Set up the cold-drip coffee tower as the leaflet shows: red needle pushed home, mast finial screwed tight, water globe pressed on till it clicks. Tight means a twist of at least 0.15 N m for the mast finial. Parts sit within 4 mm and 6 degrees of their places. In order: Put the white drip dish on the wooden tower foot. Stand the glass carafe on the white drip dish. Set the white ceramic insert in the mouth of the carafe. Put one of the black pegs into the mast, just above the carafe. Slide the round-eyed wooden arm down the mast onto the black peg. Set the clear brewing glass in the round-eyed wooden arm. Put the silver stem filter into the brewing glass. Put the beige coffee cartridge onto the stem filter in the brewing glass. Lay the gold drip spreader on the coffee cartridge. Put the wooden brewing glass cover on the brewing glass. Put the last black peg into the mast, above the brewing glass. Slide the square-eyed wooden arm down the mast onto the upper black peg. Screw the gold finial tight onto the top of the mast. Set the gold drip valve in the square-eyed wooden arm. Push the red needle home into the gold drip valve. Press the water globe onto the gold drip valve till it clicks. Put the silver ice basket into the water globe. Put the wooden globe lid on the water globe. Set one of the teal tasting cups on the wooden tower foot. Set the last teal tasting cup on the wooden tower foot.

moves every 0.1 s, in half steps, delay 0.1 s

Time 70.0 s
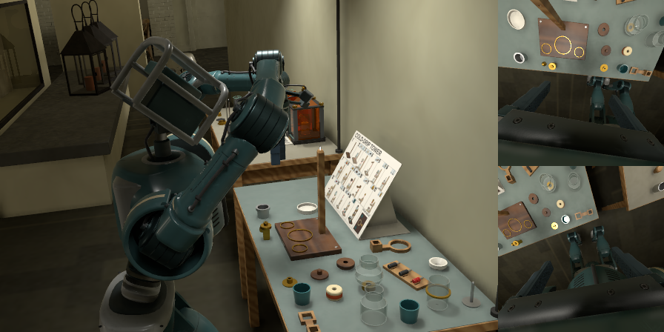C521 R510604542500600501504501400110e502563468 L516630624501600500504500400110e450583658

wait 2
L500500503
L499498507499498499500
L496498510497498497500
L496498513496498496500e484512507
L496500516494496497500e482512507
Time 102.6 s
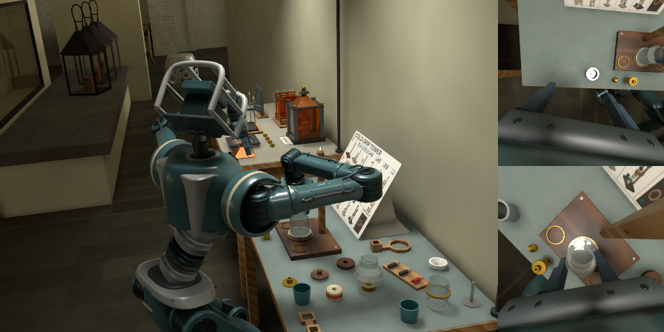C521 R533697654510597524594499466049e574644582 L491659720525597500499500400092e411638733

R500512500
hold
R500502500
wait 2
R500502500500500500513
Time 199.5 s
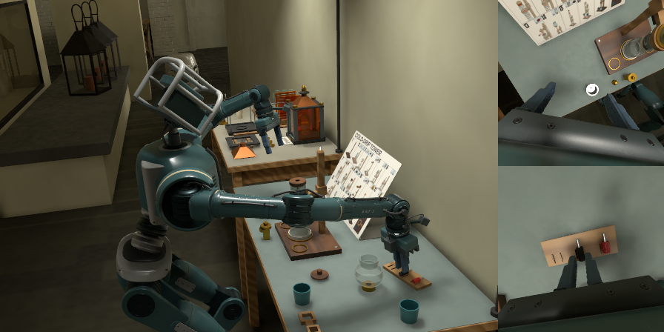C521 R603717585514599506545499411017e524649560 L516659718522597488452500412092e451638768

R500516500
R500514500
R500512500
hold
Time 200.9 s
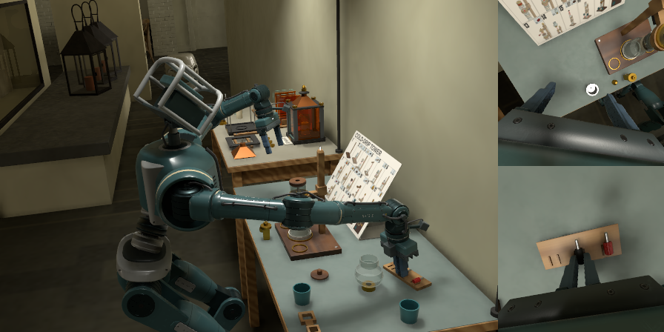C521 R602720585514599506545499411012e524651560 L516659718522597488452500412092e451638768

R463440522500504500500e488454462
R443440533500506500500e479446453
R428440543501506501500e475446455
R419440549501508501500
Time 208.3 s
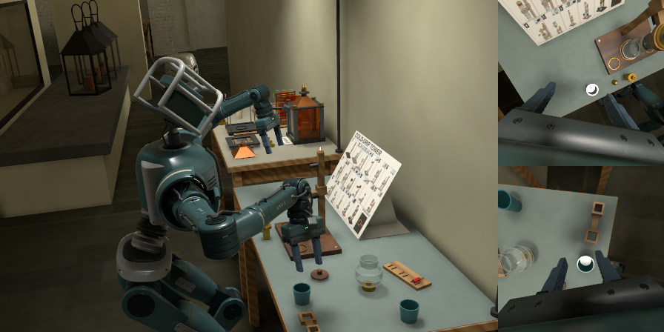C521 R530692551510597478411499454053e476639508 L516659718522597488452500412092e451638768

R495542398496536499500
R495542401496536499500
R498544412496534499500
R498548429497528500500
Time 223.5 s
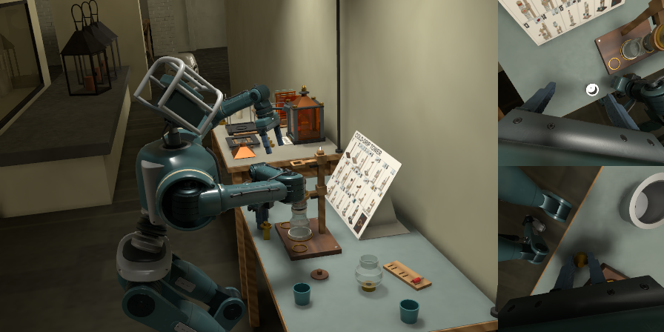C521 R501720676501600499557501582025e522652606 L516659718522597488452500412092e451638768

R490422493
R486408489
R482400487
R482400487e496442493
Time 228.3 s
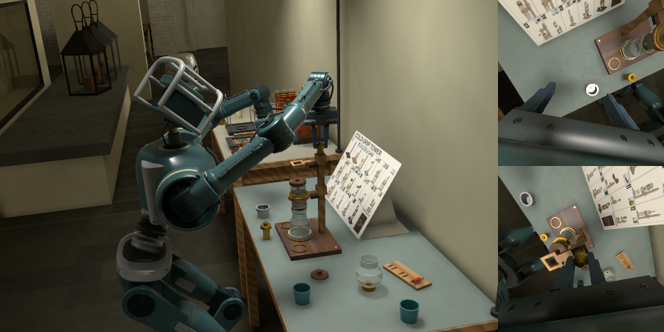C521 R552640656499600499600501495025e514608596 L516659718522597488452500412092e451638768

R500504500499612501500e493490501
R500504500499610501500
R500504500497610500500
R500504500497612500500e489488503
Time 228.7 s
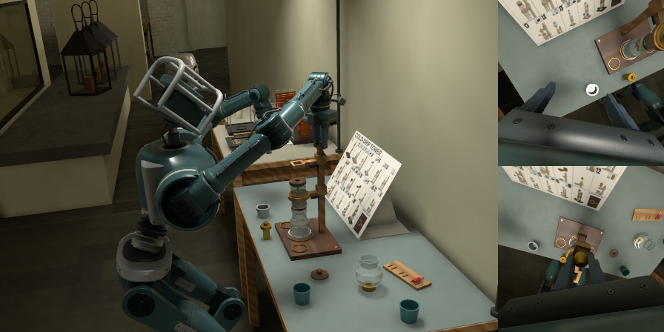C521 R552640656499600499556500417025e512605596 L516659718523597488452500412092e451638768

R500504500499612499500
R500504500499610499500
R499504501499612501500e490490504
R499504501499612501500
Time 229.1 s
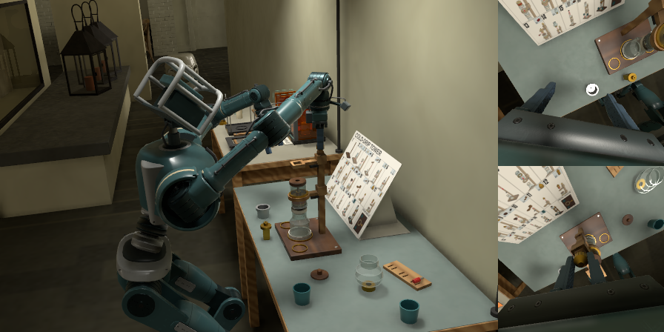C521 R552640656500600499477499403025e510603596 L516659718522597488452500412092e451638768

R499504501497610500500
R499504501497610500500e490488507
R499504501499610501500
R499504501499608501500e487488507
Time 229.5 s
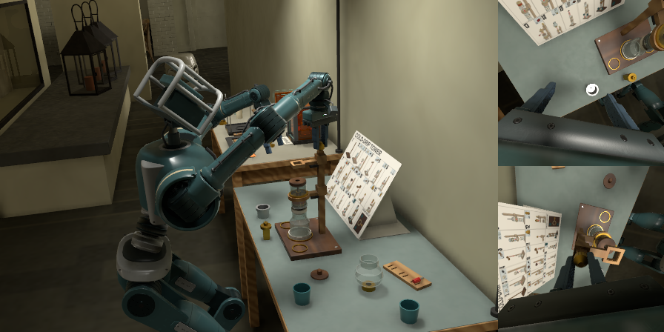C521 R552640656500600499413499452025e508601597 L516659718523597488452500412092e451638768

R499504501499594501500
R499504501499572501500
R499504501499540501500
hold
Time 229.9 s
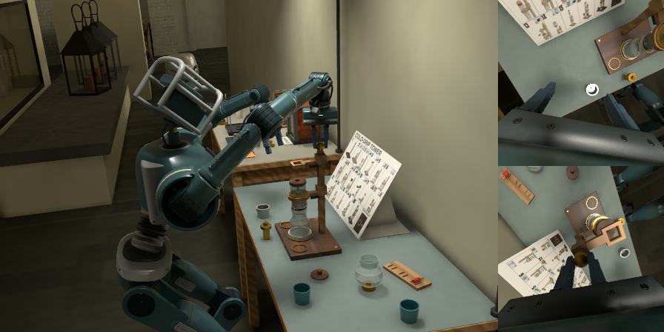C521 R552640656500600499401500512025e506598598 L516659718522597488452500412092e451638768

R499504501500502500500
hold
hold
R500504500499498501510
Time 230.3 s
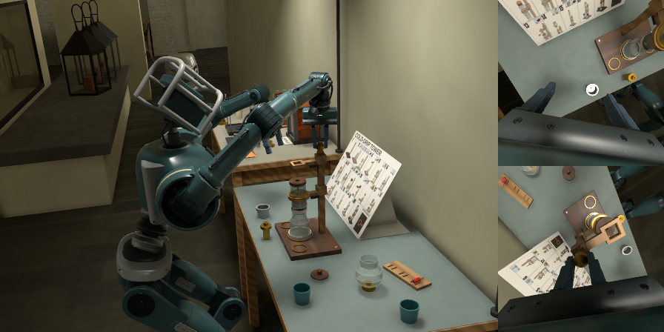C521 R552640656500600499401500515025e506598598 L516659718522597488452500412092e451638768

R500504500499498501508
hold
R500500500
R500500500501494499500
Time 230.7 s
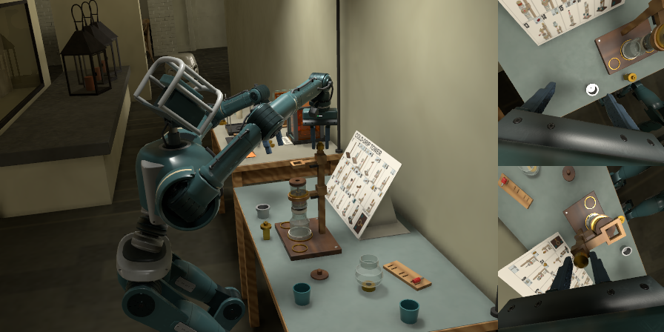C521 R552641656499600499401499514033e506599599 L516659718522597488452500412092e451638768

R499500501501472499500
R500500500500444500500e503504500
R500500500500418500500
R501500501501398501500
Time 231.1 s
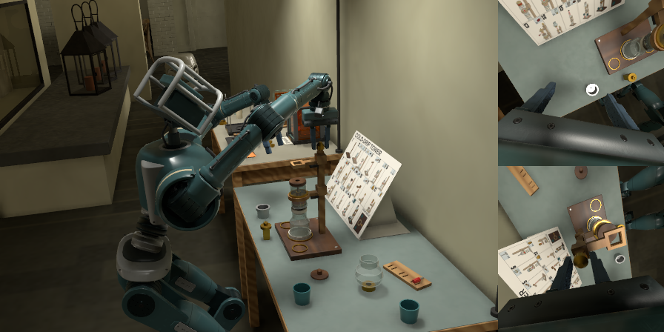C521 R552641656500600499401500485033e507599598 L516659718522597488452500412092e451638768

R500498500501390501500e510512496
R500500500500388500500
R500498500500388500500
R500500500500390500500e509510497
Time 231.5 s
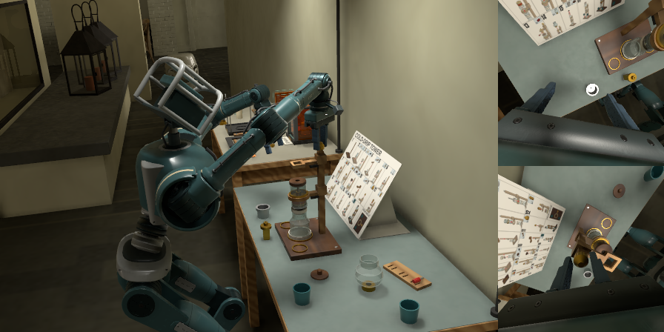C521 R552641656500600499443499418033e509602597 L516659718522597488452500412092e451638768

R500500500500390500500
R499500501500388500500
R501500499501388501500e509510497
R501500499501388501500
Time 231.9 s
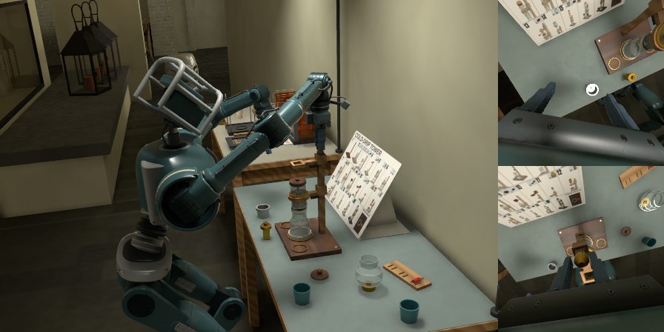C521 R552641656500600499522499402033e511604597 L516659718522597488452500412092e451638768

R500500500500388500500
R500500500500390500500e506510500
R500500500500390500500
R500500500500388500500
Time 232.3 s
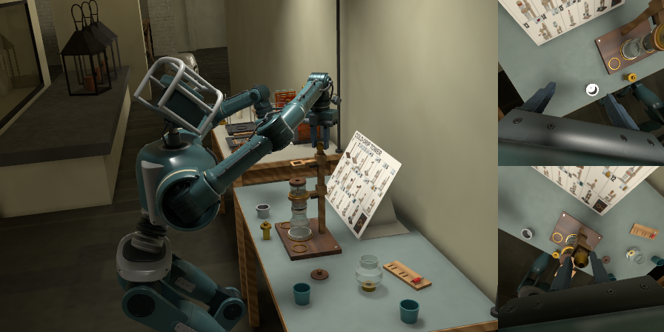C521 R552641656500600499587500450033e513607596 L516659718522597488452500412092e451638768

R500500500501388501500e506508500
R500500500501388501500
R500498500500388500500
R500500500500388500500e504506501
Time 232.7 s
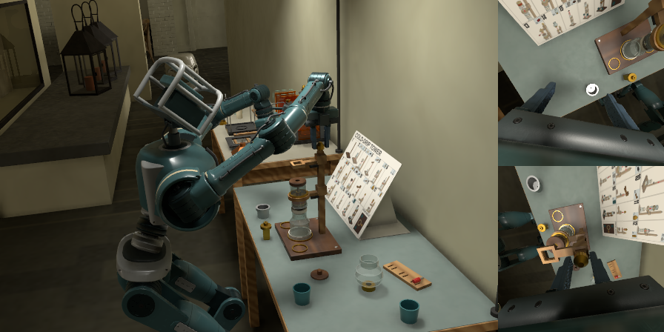C521 R552640656499600499595501531033e514609596 L516659718523597488452500412092e451638768

R500500500500390500500
R500500500501390499500
R500500500500388500500e503508500
R500500500500388500500
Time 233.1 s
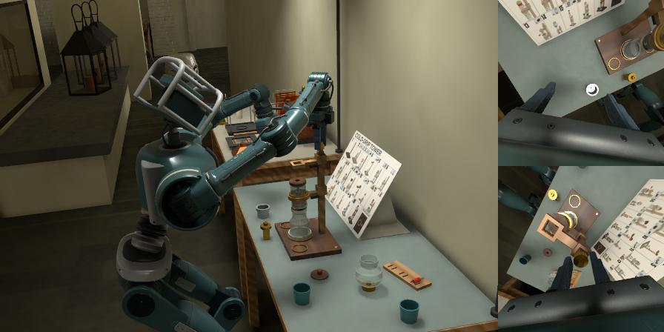C521 R552641656499600499542501591033e515611596 L516659718522597488452500412092e451638768

R499500501500388500500
R500500500501392501500e503506500
R500500500501408501500
R500500500500428500467
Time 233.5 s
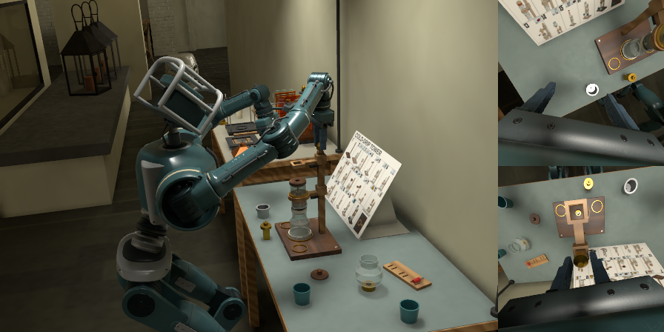C521 R552640656499600499463501593033e516612597 L516659718522597488452500412092e451638768

R500500500500458500500
hold
hold
R500500500500506500500
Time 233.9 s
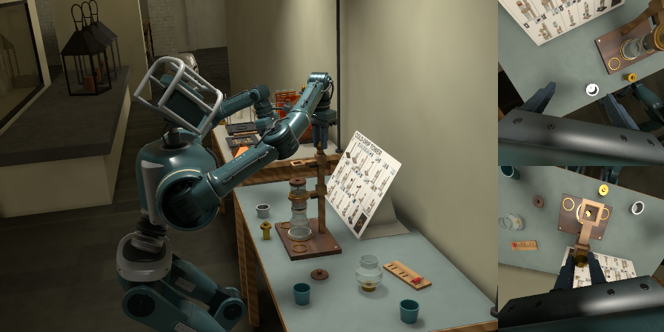C521 R552641656499600499441501580025e516613597 L516659718522597488452500412092e451638768

R500500500500526500500
R500500500500552500500e496492499
R500500500500580500500
R500500500499598499500
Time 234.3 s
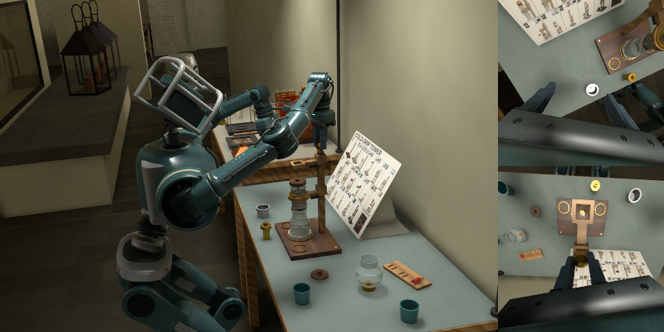C521 R552641656499600499464501593025e516612597 L516659718522597488452500412092e451638768

R500500500499604499500
R500500500500606500500e496488499
R500500500500606500500
R500500500499606499500
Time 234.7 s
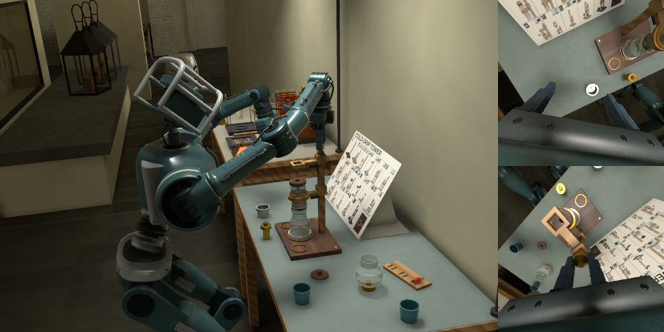C521 R552641656499600499540501592025e516611596 L516659718522597488452500412092e451638768

R500500500497606500500e493490504
R500500500497606500500
R500500500500606500500
R500500500500606500500e494490500
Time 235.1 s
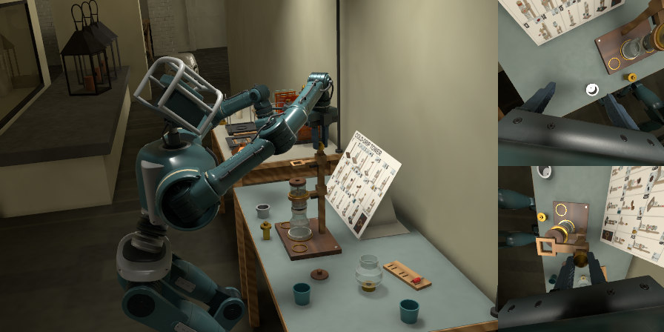C521 R552641656499600499593501536025e514609596 L516659718522597488452500412092e451638768

R500500500499606501500
R500500500500608500500
R500500500499606499500e493488501
R500500500499606501500
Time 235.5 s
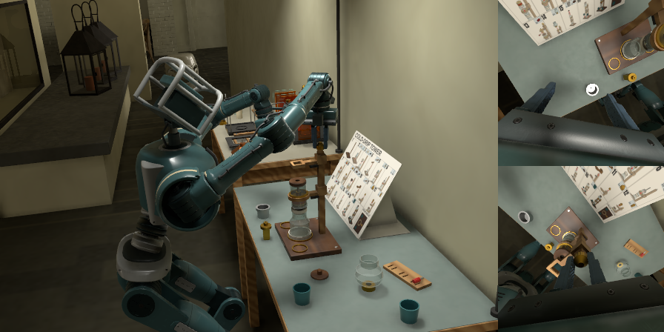C521 R552641656500600500591500459025e513608596 L516659718522597488452500412092e451638768

R500500500500606500500
R500502500499606499500e491486503
R500502500500606500500
R500502500500606500500
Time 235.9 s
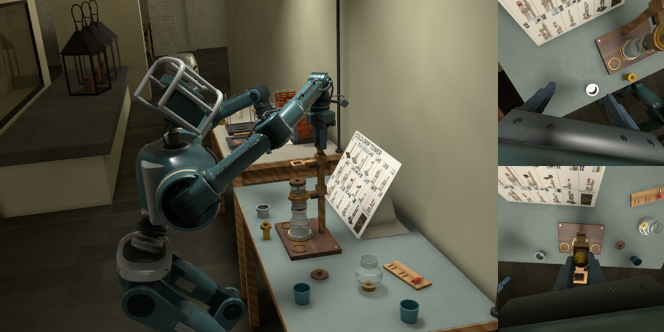C521 R552641656500600499535499406025e512605596 L516659718522597488452500412092e451638768

R500502500497606500500e489488506
R499502501497606500500
R499502501499606501500
R500502500500606500500e491488506
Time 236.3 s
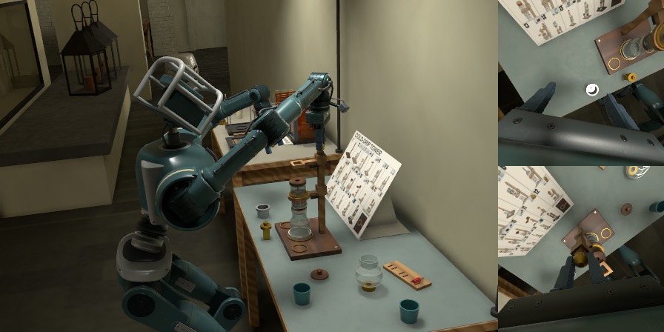C521 R552641656500600499457499409025e510603597 L516659718522597488452500412092e451638768

R500502500497606500500
R500502500497606500500
R499502501499606499500e489488506
R499502501500604500500
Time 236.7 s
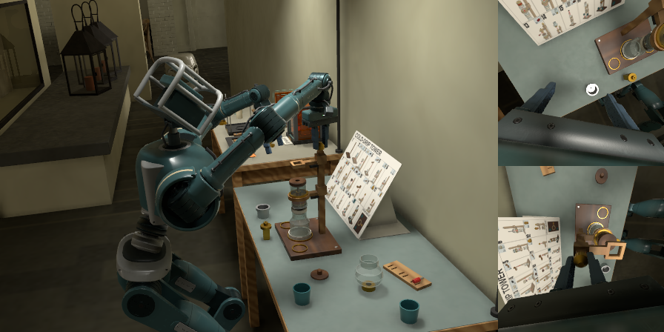C521 R552640656500600499406499466025e508601598 L516659718522597488452500412092e451638768

R500502500500588500500
R500502500500568500500e491490506
R500502500500538500500
R500502500500514500500
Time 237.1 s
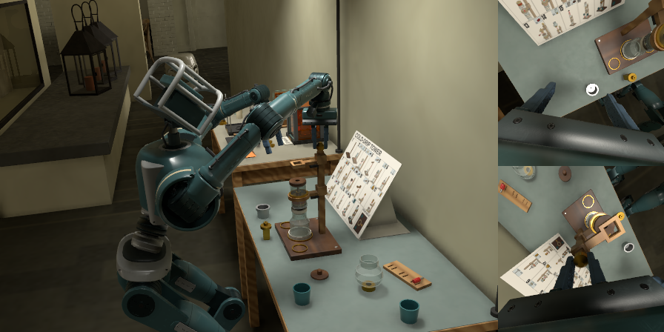C521 R552640656500600499403500525025e506598599 L516659718522597488452500412092e451638768

hold
hold
R500502500500498500510
R500502500499498501508
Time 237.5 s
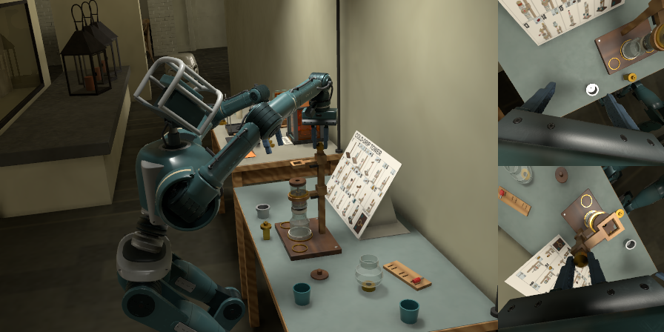C521 R552640656500600499404500528026e506598599 L516659718522597488452500412092e451638768

hold
R500500500500500500500
R500500500501496499500
R500500500501474499500
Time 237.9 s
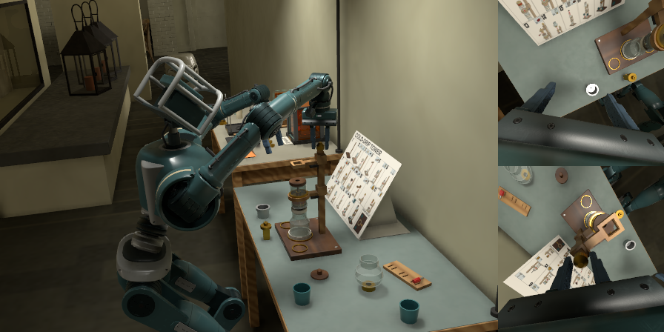C521 R552641656499600499404499527033e506598599 L516659718522597488452500412092e451638768

R500498500500446500500
R500500500500420500500
R501500501500404500500e509508497
R500500500500398500500
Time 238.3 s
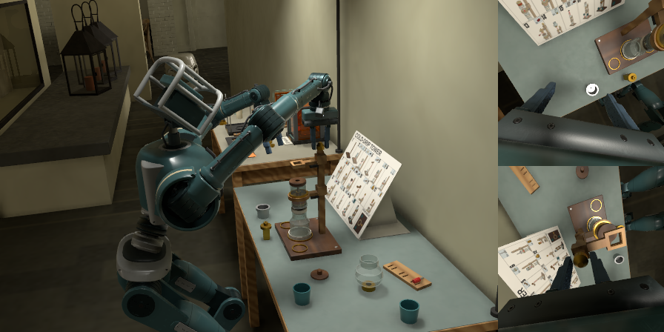C521 R552641656500600499400500491033e507600598 L516659718522597488452500412092e451638768

R500500500500396500500
R501500499501394501500e509512497
R500500500501394501500
R499500501500394500500
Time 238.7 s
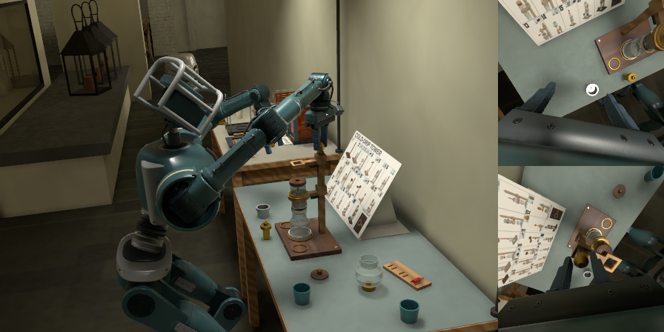C521 R552641656500600499443499418033e509602597 L516659718522597488452500412092e451638768

R500500500500394500500e509508497
R500500500500394500500
R500500500500394500500
R500500500500394500500e507510499
